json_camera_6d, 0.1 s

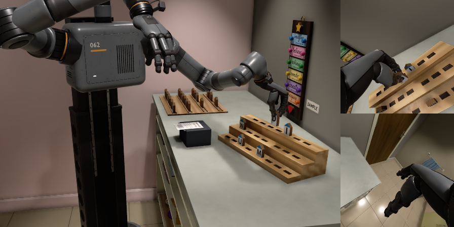R -32 -136 951, 1 95 30, 52 26 -81, 96, tips 17 -13 122, 29 106 123, 6 107 125, -18 107 121. L 407 -2 1321, 1 95 30, -93 12 -35, 7, tips 17 -36 124, 25 -59 125, 6 -59 125, -14 -43 56. Base. Camera 1400, -1 -95 -30
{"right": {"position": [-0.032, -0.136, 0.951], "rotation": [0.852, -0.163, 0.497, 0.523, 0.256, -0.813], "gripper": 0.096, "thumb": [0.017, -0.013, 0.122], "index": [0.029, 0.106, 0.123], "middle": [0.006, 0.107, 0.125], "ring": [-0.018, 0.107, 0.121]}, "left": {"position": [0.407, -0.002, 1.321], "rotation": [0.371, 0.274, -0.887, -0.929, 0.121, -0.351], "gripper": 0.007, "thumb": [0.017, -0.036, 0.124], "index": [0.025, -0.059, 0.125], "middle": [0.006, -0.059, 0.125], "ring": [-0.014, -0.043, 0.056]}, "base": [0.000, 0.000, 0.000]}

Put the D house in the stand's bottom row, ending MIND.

{"right": {"position": [-0.032, -0.136, 0.951], "rotation": [0.852, -0.164, 0.497, 0.523, 0.256, -0.813], "gripper": 0.096, "thumb": [0.017, -0.013, 0.122], "index": [0.029, 0.106, 0.124], "middle": [0.006, 0.107, 0.125], "ring": [-0.018, 0.107, 0.121]}, "left": {"position": [0.402, 0.028, 1.276], "rotation": [0.387, 0.264, -0.884, -0.922, 0.126, -0.366], "gripper": 0.000, "thumb": [0.021, -0.062, 0.113], "index": [0.024, -0.046, 0.120], "middle": [0.006, -0.047, 0.119], "ring": [-0.014, -0.043, 0.056]}, "base": [0.000, 0.000, 0.000]}
